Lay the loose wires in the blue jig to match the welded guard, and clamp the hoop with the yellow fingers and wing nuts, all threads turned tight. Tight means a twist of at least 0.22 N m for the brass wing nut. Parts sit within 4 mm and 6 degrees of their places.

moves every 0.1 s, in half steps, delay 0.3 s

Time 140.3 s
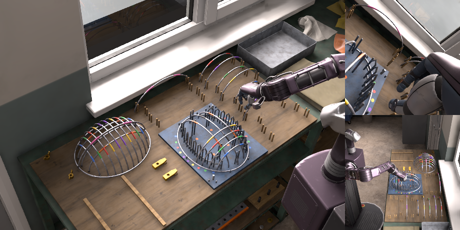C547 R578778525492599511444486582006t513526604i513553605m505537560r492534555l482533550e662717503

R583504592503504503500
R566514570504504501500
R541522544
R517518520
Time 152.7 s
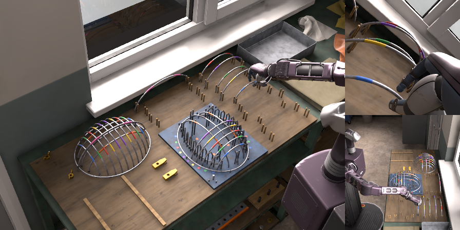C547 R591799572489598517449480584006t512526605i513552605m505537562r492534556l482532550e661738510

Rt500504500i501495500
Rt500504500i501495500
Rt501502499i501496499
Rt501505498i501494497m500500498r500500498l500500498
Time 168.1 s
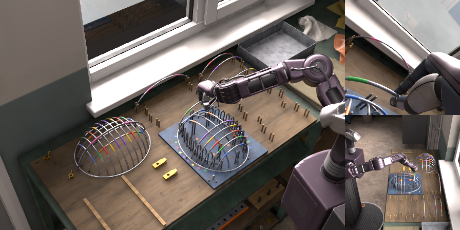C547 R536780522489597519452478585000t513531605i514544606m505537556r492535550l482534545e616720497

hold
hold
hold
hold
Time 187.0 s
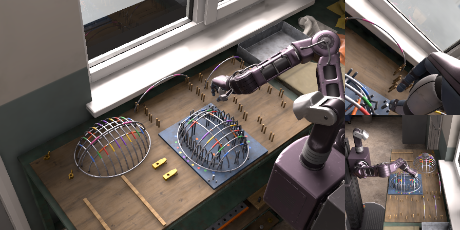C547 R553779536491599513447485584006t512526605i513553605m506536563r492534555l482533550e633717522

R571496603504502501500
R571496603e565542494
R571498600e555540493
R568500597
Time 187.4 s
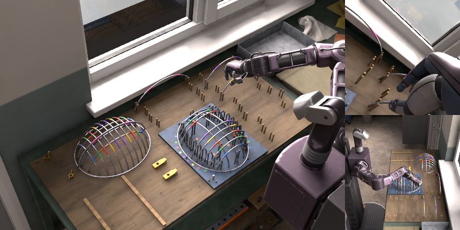C547 R568779557491599514448483584006t512526605i513553605m506536563r492534555l482533550e651728524

R554506579
R536518553503500500500
R520520527
R508510509
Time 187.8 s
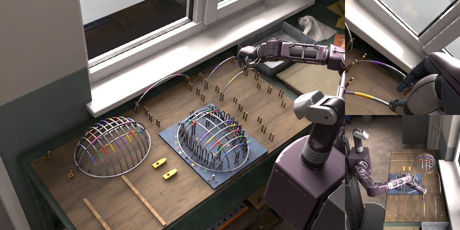C547 R581779576491599514448483584006t512526605i513553605m506536563r492534555l482533550e659734523

hold
R497498497502500501500
hold
hold
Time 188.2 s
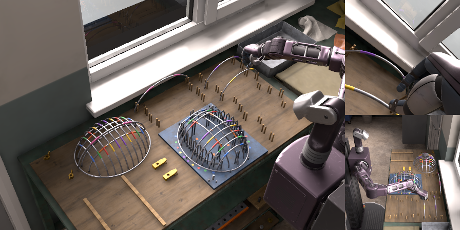C547 R584782580491598515448482583006t512526605i513553605m506536563r492534555l482533550e660736523

R500498497
hold
R500508497
R498526496
R497540497
R498544499
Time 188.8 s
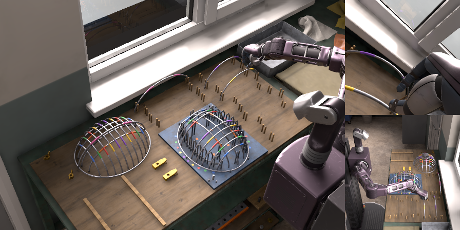C547 R584782580490598516448481583006t512526605i513553605m506536563r492534555l482533550e660736523

R498532499
R500516497
hold
hold
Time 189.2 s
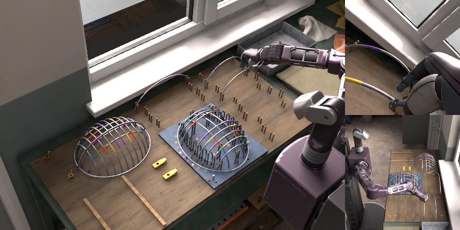C547 R583790580490598516448482583006t512526605i513553605m506536563r492534555l482533550e659739523

hold
Rt500505500i500495500
hold
Rt500505500i500495500
Rt500505500i501495500
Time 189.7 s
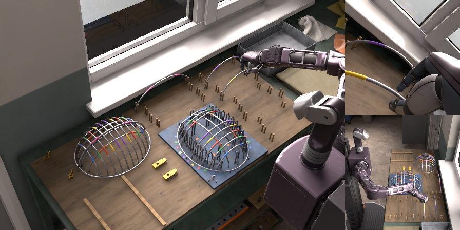C547 R583791580490598516448481583006t512526605i513553605m506536563r492534555l482533550e659740524

Rt500505500i501495500
Rt500503500
Rt501505498i501494498m500500499l501500499
Rt501506497i501493497m500500497r500500498l501500498
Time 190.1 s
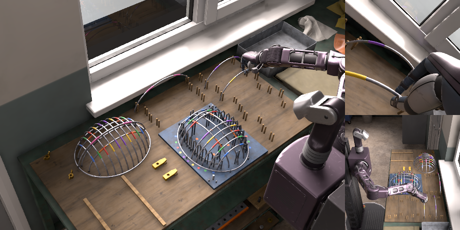C547 R583791580490598516448481583000t512532605i514547606m506536563r492534555l482533550e659740523

Rt501509497i501492497
Rm500500497r499500498l500500498
Ri501492498m500500497r499500498l500500498
Rr500500498l500500498
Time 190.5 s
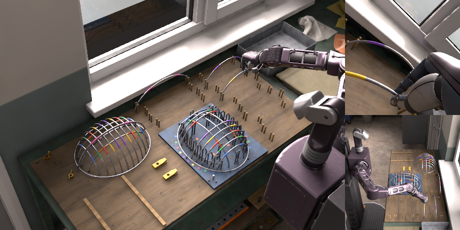C547 R583791580490598516448481583000t513532605i514546606m506536561r492534554l482533549e659740523

R500492497
R500484497m500501498r500501498l500501498
R500470497e500484497
R500454497
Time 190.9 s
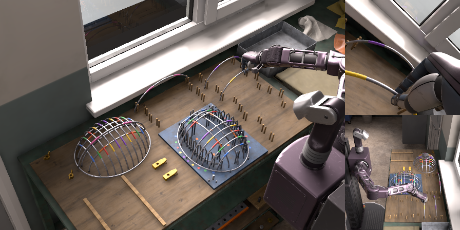C547 R583791580490598516448481583000t512533605i514546606m506536557r492534552l482533547e660739523

R498446499
R498452499
R500466497498500499500
hold
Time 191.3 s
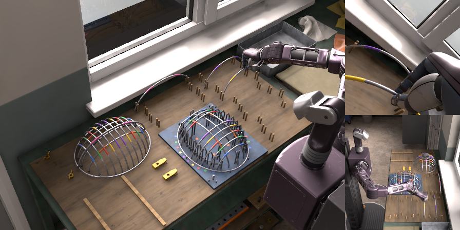C547 R583784580490598516448481583000t512533605i514546606m506537556r492535550l482534545e660736523

hold
R498498499
hold
R500494497
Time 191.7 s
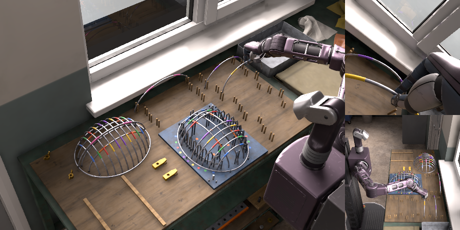C547 R584779580491598515448482583000t512533605i514546606m506538556r492535550l482534545e660735522

R500478497
R500454497
R497422495
R491402485e494464492
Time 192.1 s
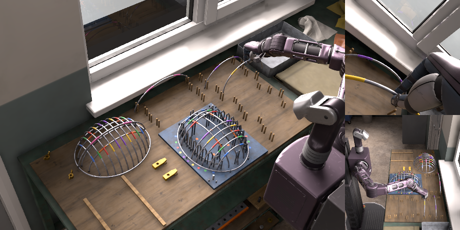C547 R584778580491598515448482584000t512533605i514546606m506538556r492535550l482534545e660734522

R473410454502500501500e492458491
R453432419e486460491
R437462394e481466495
R432486387e470468499
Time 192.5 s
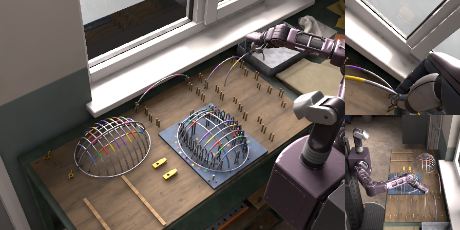C547 R583763579490598515448482584000t512533605i514546606m506538556r492535550l482534545e659728521

R431496383502500501500e462466499
R429500382e450462500
R429500382e437458497
R428500380499500502500e425440484
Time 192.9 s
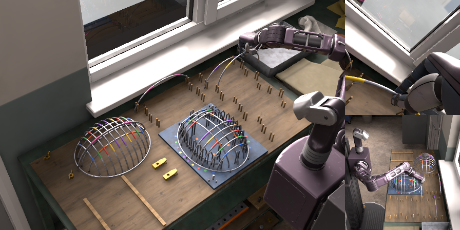C547 R570756558490598516448481583000t512533605i514546606m506538556r492535550l482534545e653721520

R429498382e418428471
R430500380502500501500e409422459
R434518386e400430451
R439542398e399450456
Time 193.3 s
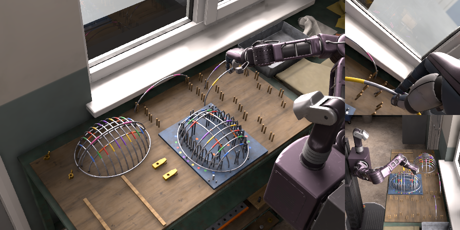C547 R556756535489598517449479583000t512533605i514546606m506538556r492535550l482534545e638710518

R459572430e413488480
R478590464e432522506
R493582489499498502500e456534518
R498560496
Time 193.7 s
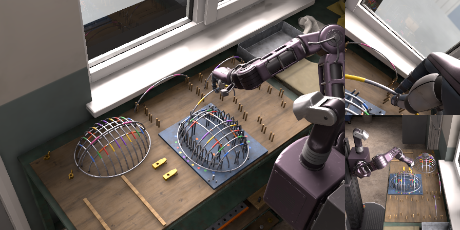C547 R544762514488598518449478583000t512533605i514546606m506538556r492535550l482534545e618700510

R500530497t502508498
hold
hold
hold
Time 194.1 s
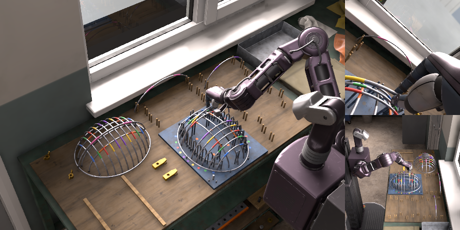C547 R542777512488598517448479583000t512533605i514546606m506538556r492535550l482534545e612705513

R507502501502498501500
R513506503503496503500
R510516503
R504524501
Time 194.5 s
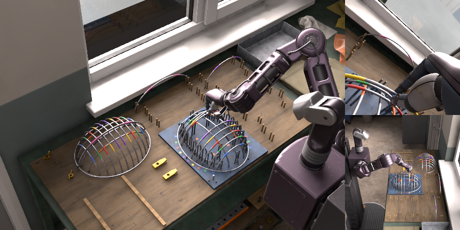C547 R542777512488598518448479583000t513533605i514546606m506538556r492535550l482534545e612706513

R498530499
R500530497
R504526501
R509520505
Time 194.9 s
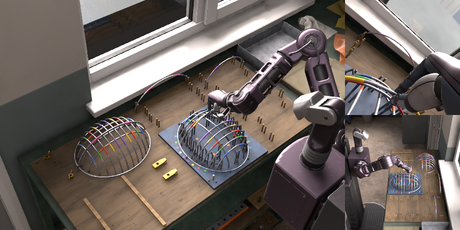C547 R544781513486597519447477582000t513533605i514546606m506538556r492535550l482534545e612709515

R507516504e499506504
R504514501
R501512498
R500508497
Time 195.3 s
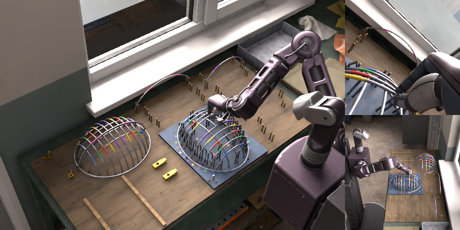C547 R545786514486597519447477582000t513533605i514546606m506538556r492535550l482534545e612712517

R498504499
hold
hold
hold
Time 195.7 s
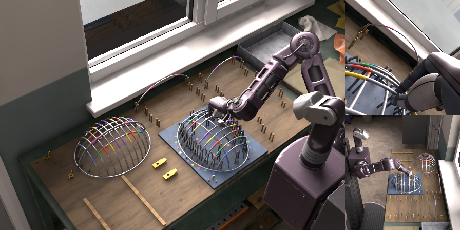C547 R545788514486597518447477582000t513533605i514546606m506538556r492535550l482534545e611713517

hold
hold
R500500497
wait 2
R500502497t501504499i501495499
Rt500499500i500499500
Rt500498500i500502500
Rt500496500i499504500
R497498497t500492499i499509499m500500502r500500501l500500501
R497494497t500494499i499510498m500499504r500499502l500500502
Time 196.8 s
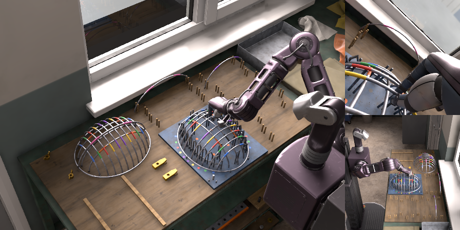C547 R545788514486597519447477582000t513531605i514546606m506538556r492535550l482534545e611713518

R498472499t500497499i500506498m500499504r500499504l500500502
R502450510t500501500i500501500m500500502r500499504l500500502
R514446546t500501500m500500502
R524458587500502497500r500500502l500500501
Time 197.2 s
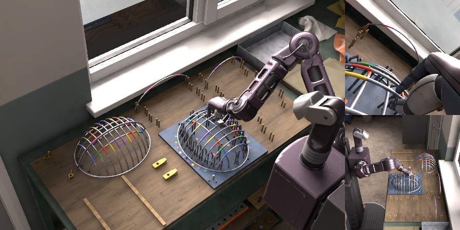C547 R545788514486597518447477582007t513525604i513553605m506537559r492534551l482534547e611712517

R533476618m500500502l500500501e597536531
R535490630498502499500e601572542
R540498634498500499500e590578535
R540498637l501499501e571570525
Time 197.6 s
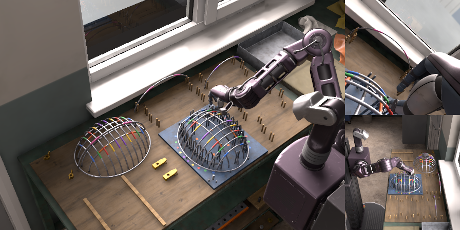C547 R548779526487598518447478582006t513526604i513553606m506537561r492534555l482534548e626712520

R540498634500502497500e553552515
R540498634e532536508
R538498636e517522504
R538498633500500500500
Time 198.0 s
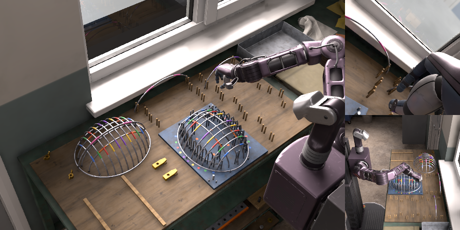C547 R556778553488598517447480583006t513526604i513553606m506537562r492534556l482533549e641726525

R536498629498500499500
R533502620
R523512592501502498500
R514520558
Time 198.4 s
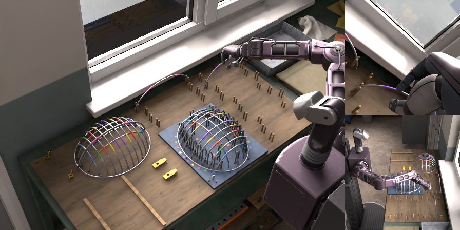C547 R565778580490598515448482583006t513526604i513553606m506537562r492534556l482533550e642730526

R504516527
hold
hold
hold
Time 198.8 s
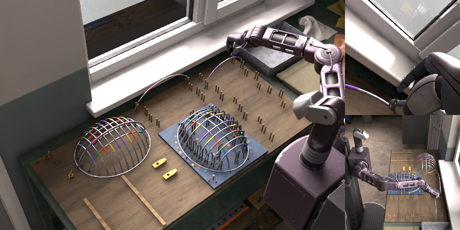C547 R570781597491599515448483584006t513526604i513553606m506537562r492534556l482533550e637735528

hold
hold
hold
R498496496
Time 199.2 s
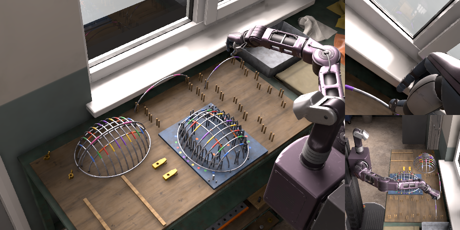C547 R569782598491598515448482584006t513526604i513553606m506537562r492534556l482533550e637735528

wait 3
R500516497
R500534497
R501544496
R500538497500500503500e500514503
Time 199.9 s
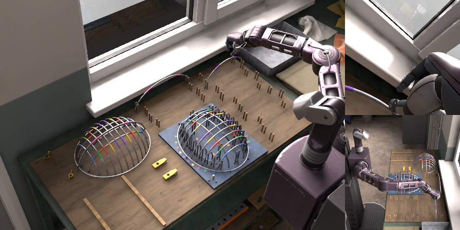C547 R569781598491598515448482584006t513526604i513553606m506537562r492534556l482533550e637735528

R500524497e499506502
hold
hold
hold
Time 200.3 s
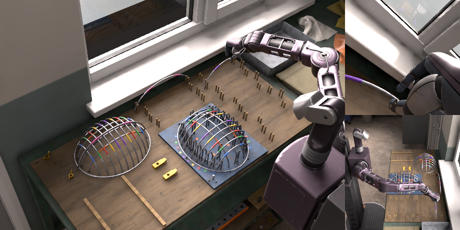C547 R569790598490598515449482584006t513526604i513553606m506537562r492534556l482533550e637738529

hold
Rt500504500i501494500
hold
Rt500504500i501494500
Rt500504500i501494499
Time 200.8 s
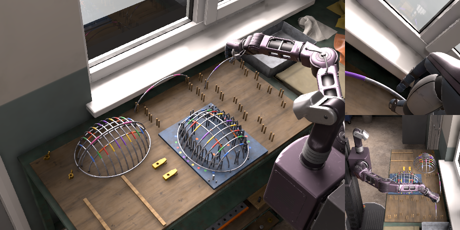C547 R569790598490598515449482584005t513527604i513552606m506537562r492534556l482533550e637738529

Rt500504500i500495499
Rt500501500i500498500
Rt500504498i500495498r500500499
Rt500506498i501493498m500500497r500500497l500500498
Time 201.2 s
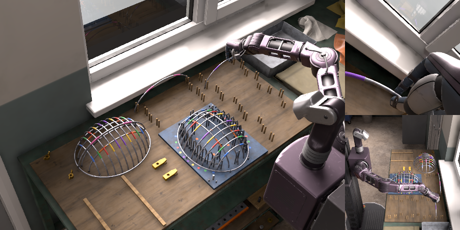C547 R569790598490598515449482584000t513531605i514545606m506537562r492534556l482533550e637738529

Rt500507498i501492498
Rt501507498i501493498
Rm500500497r500500498l500500498
Rr500500498
